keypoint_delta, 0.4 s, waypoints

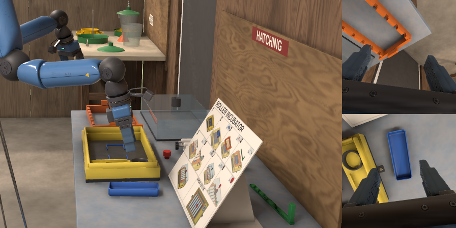R -93 550 1580, 26 97 1, 6 0 -100, 70. L -372 497 2320, 27 94 21, -74 6 67, 94. Base. Camera 710, 1 28 96, 100 -5 0

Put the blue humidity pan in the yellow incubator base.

R500500500 L490502541473517450521484552
